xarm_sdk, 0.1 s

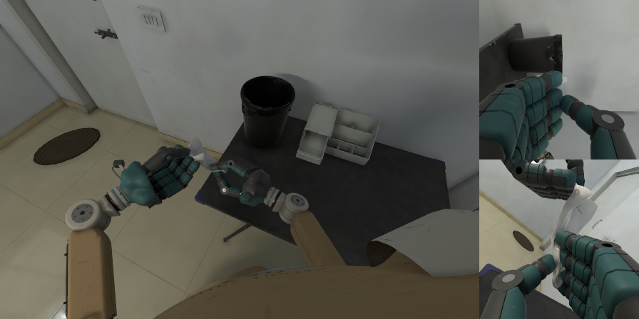R 476 -106 886, 79 61 1, 44 -58 68, 0, tips 0 -17 181, 43 5 184, 14 5 184, -14 5 184, -43 5 184. L 488 2 991, 41 -91 -4, 1 -4 100, 0, tips 0 14 180, 43 -6 184, 14 -6 184, -14 -6 184, -43 -5 184. Camera 85 -26 1488, 55 -20 -81, -35 -94 0
right.set_servo_cartesian([476.5, -106.0, 886.1, 88.8, -46.8, 128.6])
right.set_gripper_position(0)
right.move_thumb(0.0, -16.6, 180.7)
right.move_index(42.7, 4.7, 184.1)
right.move_middle(14.2, 4.8, 184.2)
right.move_ring(-14.2, 4.6, 184.1)
right.move_little(-42.7, 4.6, 184.1)
left.set_servo_cartesian([487.6, 2.3, 990.8, 92.1, -0.3, 23.9])
left.set_gripper_position(0)
left.move_thumb(0.0, 13.7, 180.4)
left.move_index(42.7, -5.5, 184.1)
left.move_middle(14.2, -5.5, 184.1)
left.move_ring(-14.2, -5.6, 184.1)
left.move_little(-42.7, -5.4, 184.1)

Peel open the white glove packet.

right.set_servo_cartesian([474.4, -111.2, 877.8, 89.5, -46.5, 128.1])
right.set_gripper_position(3)
right.move_thumb(0.0, 11.0, 166.2)
right.move_index(42.7, -8.3, 178.2)
right.move_middle(14.2, -8.2, 178.3)
right.move_ring(-14.2, -8.3, 178.2)
right.move_little(-42.7, -8.3, 178.2)
left.set_servo_cartesian([488.3, 3.4, 994.3, 91.6, -0.3, 24.0])
left.move_thumb(0.0, -14.0, 165.6)
left.move_index(42.7, 6.9, 178.2)
left.move_middle(14.2, 6.9, 178.2)
left.move_ring(-14.2, 7.9, 178.3)
left.move_little(-42.7, 6.9, 178.2)
